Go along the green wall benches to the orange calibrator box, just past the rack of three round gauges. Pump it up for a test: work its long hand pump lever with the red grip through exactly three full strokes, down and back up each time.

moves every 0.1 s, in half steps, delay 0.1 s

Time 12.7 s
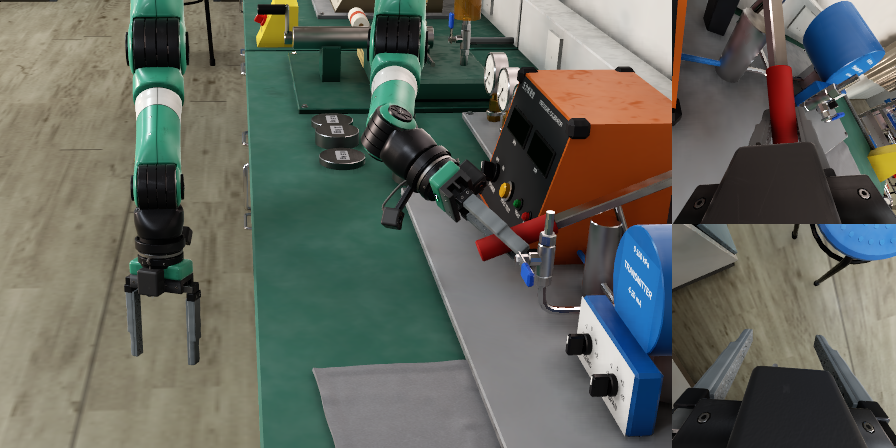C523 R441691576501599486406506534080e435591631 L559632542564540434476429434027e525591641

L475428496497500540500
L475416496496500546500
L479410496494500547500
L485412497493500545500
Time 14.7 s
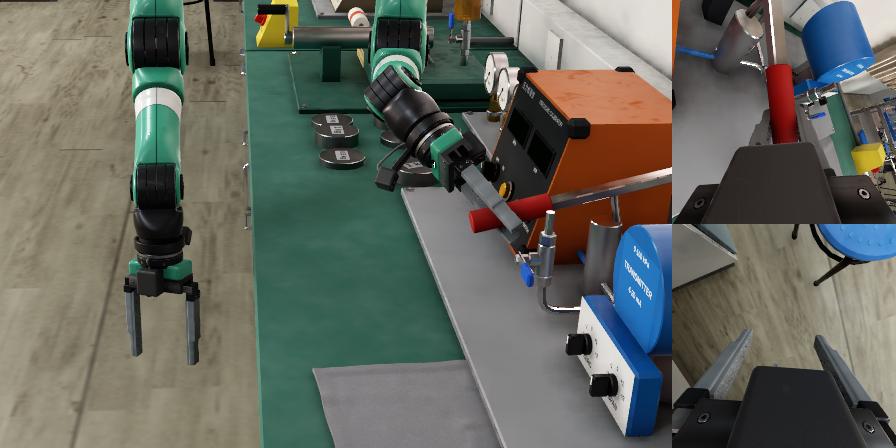C523 R441690576501599486406506534080e435591631 L555621542553553434492425434027e526592642

L494434497494500533500
L499466498
L505510497495500496500
L511546499498498476500
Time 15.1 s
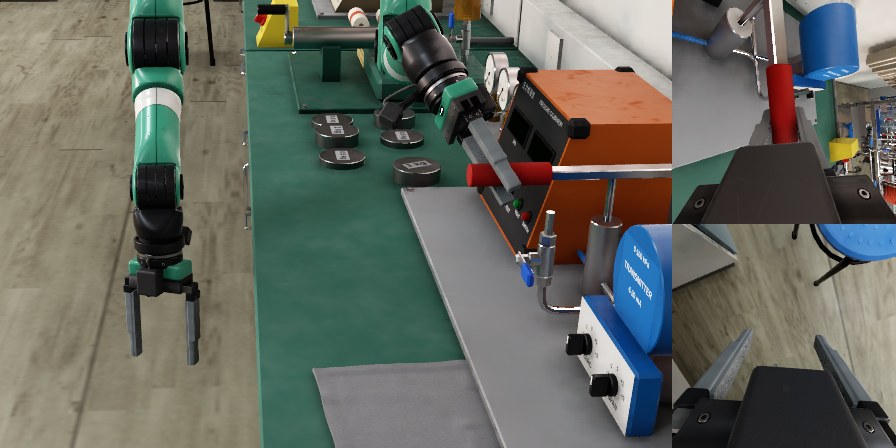C523 R441690576501599486406506534080e435591631 L553611541543560433505424435027e528591640

L520574498499498462500
L527586499501500456500
L534588499501500453500
L536584498502502455500
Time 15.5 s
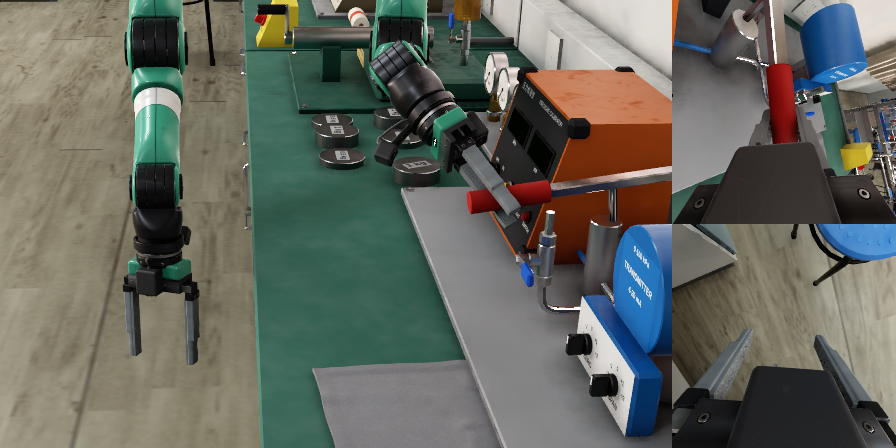C523 R440691577501599486406506534080e435591631 L555622542556550434489425434027e525592642

L530562500503502469500
hold
L501494497501502506500
L489460497499500523500
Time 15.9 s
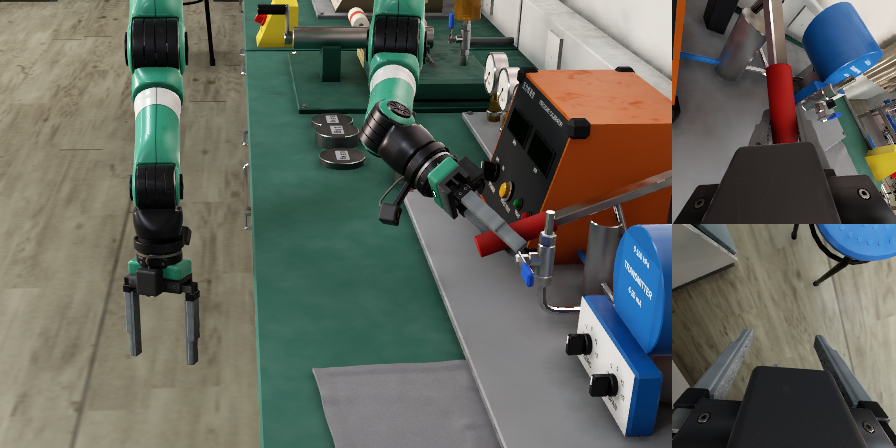C523 R441690576501599486406506534080e435591631 L559631542564540434477429434027e525591641

L480434497498500538500
L479418496496500546500
L484412495494500547500
L489414497493500545500
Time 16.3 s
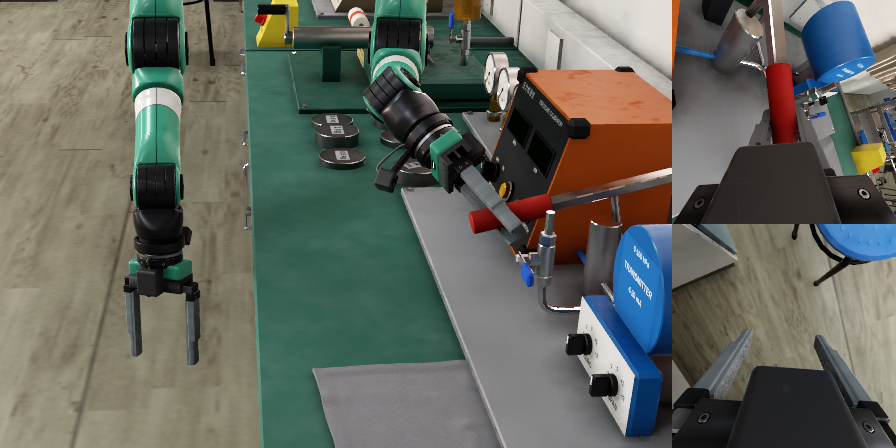C523 R441690576501599486406506534080e435591631 L555621542554553434491426434027e526592642

L494436497494500533500
L501462497495498519514
L503482498
hold
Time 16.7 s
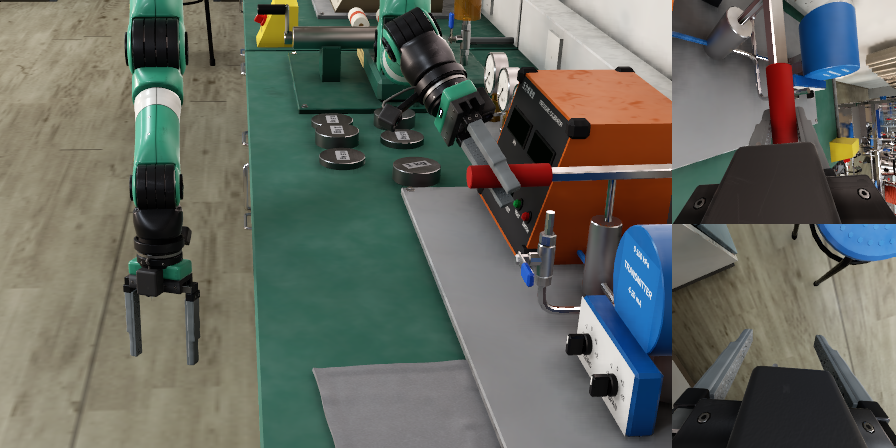C523 R441690576501599486406506534080e435591631 L553611541543560433504424435027e528591640

L501496497497500502500
hold
L498500501
L500500500
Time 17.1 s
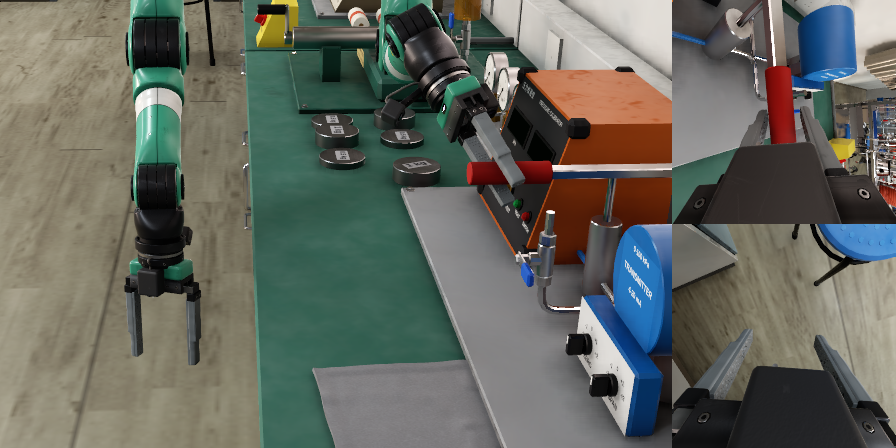C523 R441690576501599486406506534080e435591631 L553611541543560432505423436041e528591641

hold
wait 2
L486480524500500500539
L470458549
L454434574
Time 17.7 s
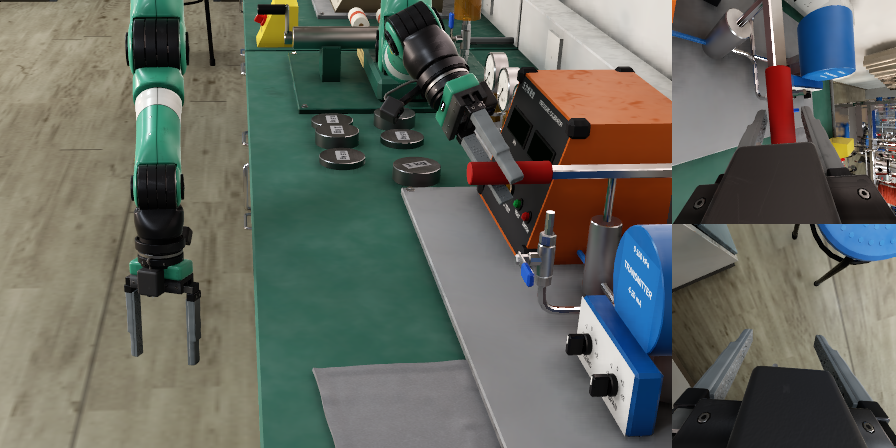C523 R441690576501599486406506534080e435591631 L552608544543559432505423436058e527592642

L445420586
L447414585
L453420577
L469444552
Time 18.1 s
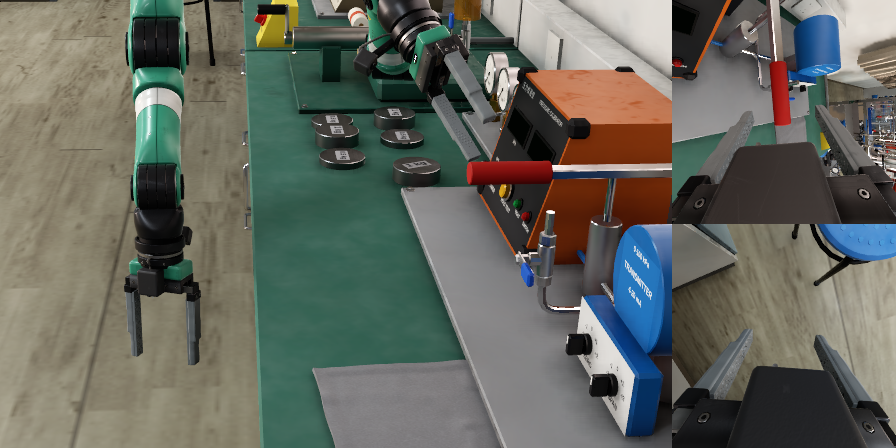C523 R441690576501599486406506534080e435591631 L543595557543559432505423436080e523594646

L483470528
hold
hold
hold
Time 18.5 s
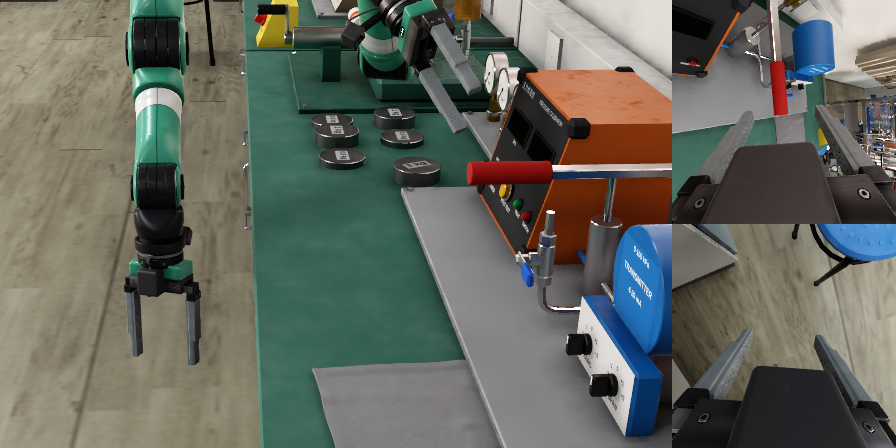C523 R441690576501599486406506534080e435591631 L541591561543560432505423436080e522594646

hold
hold
hold
hold
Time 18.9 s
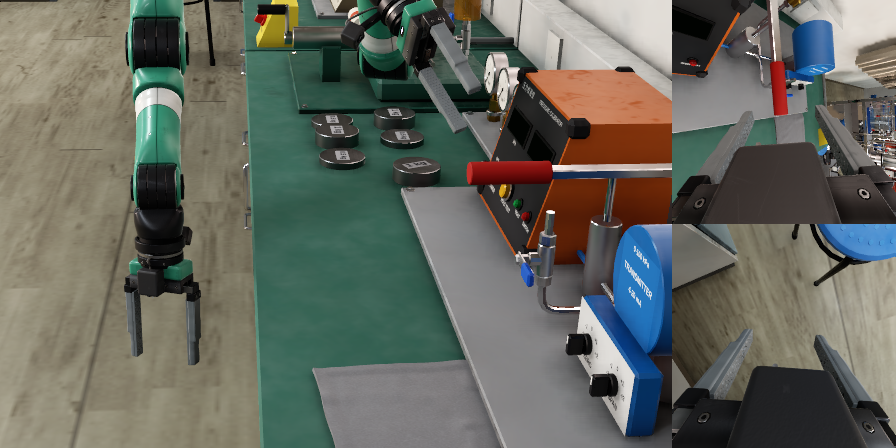C523 R441690576501599486406506534080e435591631 L541591561543560432505423436080e522594646

hold
hold
hold
hold
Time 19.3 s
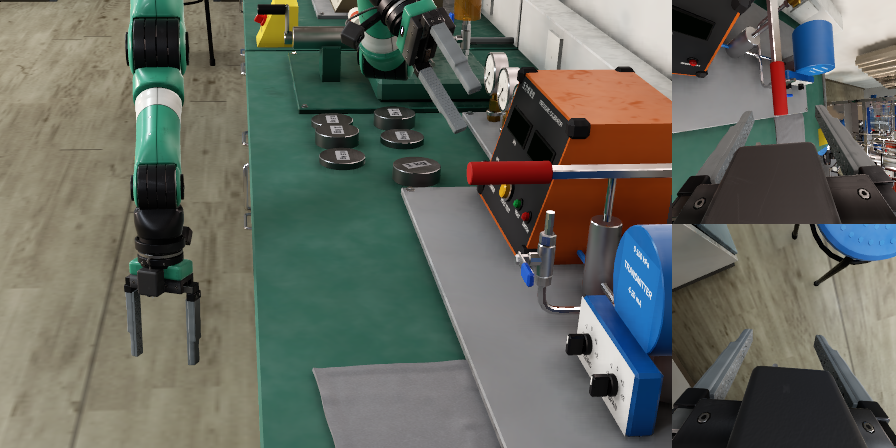C523 R441690576501599486406506534080e435591631 L541591561543560432505423436080e522594646

done
